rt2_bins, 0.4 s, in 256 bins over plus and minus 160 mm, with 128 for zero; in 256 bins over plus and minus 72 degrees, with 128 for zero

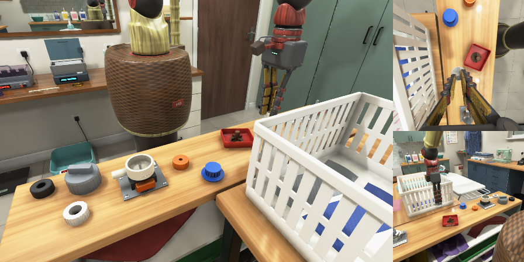R 612 -7 146, 0 1 -100, -95 30 0, 13. Camera 835 -527 391, -60 61 -52, 71 71 1

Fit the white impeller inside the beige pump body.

0 98 56 129 128 128 128 255
